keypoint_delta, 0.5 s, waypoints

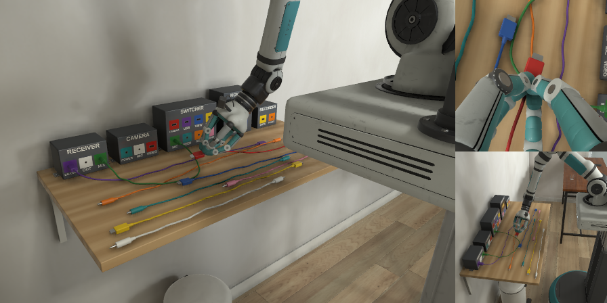R -54 347 873, -64 73 -26, -14 22 97, 4, tips 0 -7 146, 0 2 144, 7 10 146, -3 11 145, -9 -4 145. Base. Camera 1336, 0 38 93, 100 -1 0

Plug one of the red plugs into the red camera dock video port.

R428498396468495530515514613t500536466i458512447m473462446r523461449l543515448 B500500500
